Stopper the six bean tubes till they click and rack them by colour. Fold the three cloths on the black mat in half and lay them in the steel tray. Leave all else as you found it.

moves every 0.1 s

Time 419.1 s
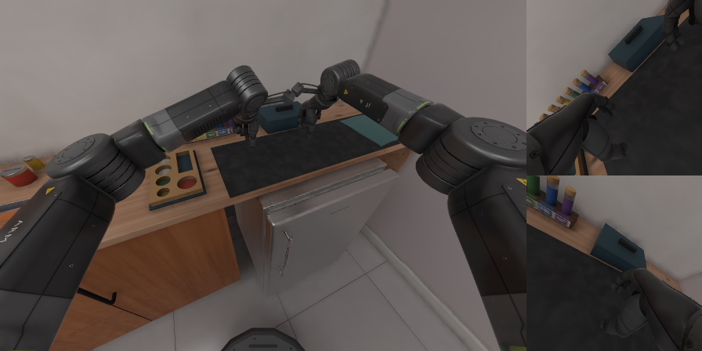C543 R539580399500600500480500598056t515511624i524583626m506582625r490540566l478539560e578542305 L490581377500600500520500402057t515489624i524417626m507417625r490460566l478461560e431550307 E500536

B517463500
B521457500
B524452500
B526448500
B528443500
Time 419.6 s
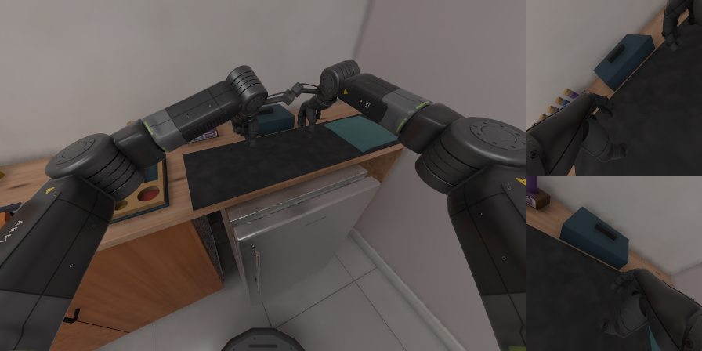C543 R539581399500600500480500598056t515511624i524583625m506582625r490540566l478539560e576542304 L490581377500600500520500402057t515489624i524417626m507417625r490460566l478461560e429550306 E500536

B530439499
B530437499
B531436499
B531436500
B530437500
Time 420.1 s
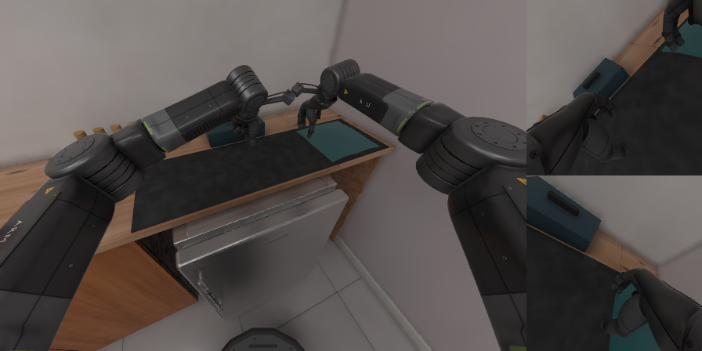C543 R539581399500600500480500598056t515511624i524583625m506582625r490540566l478539560e575542303 L489581376500600500520500402057t515489624i524417626m507417625r490460566l478461560e427550305 E500536

B530439500
B529442500
B528444499
B525449500
B522454500
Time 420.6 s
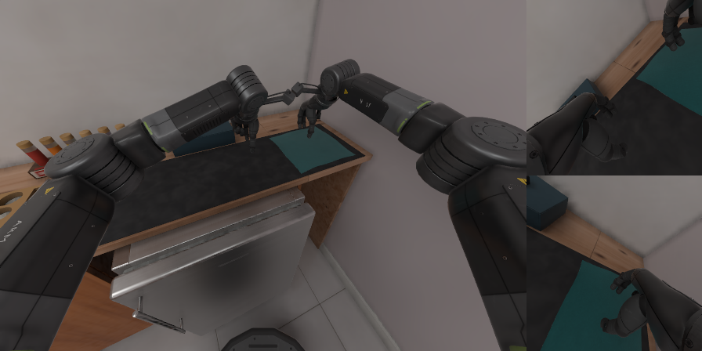C543 R538581399500600500480500598056t515511624i524583625m506582625r490540566l478539560e575542303 L489581376499600499520500402057t515489624i524417626m507417625r490460566l478461560e428550305 E500536

B519460500
B516466499
B512474499
B509482500
B506489500
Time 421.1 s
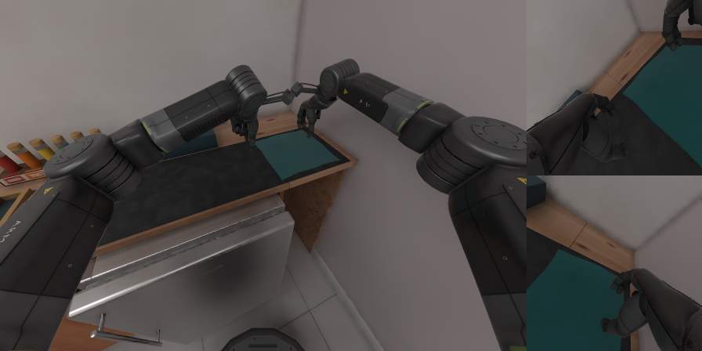C543 R538581399500600500480500598056t515511624i524583625m506582625r490540566l478539560e577541304 L489580376500600500520500402057t515489624i524417626m507417625r490460566l478461560e429550306 E500536

hold
hold
hold
hold
hold
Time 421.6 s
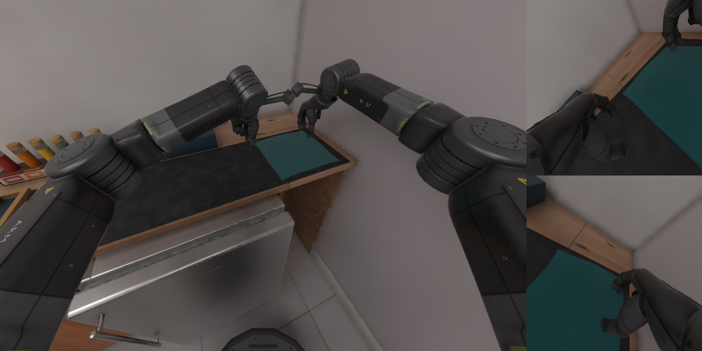C543 R539580399500600500480500598056t515511624i524583625m506582625r490540566l478539560e579542305 L489580376500600500520500402057t515489624i524417626m507417625r490460566l478461560e431550307 E500536

hold
hold
hold
hold
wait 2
R500499499
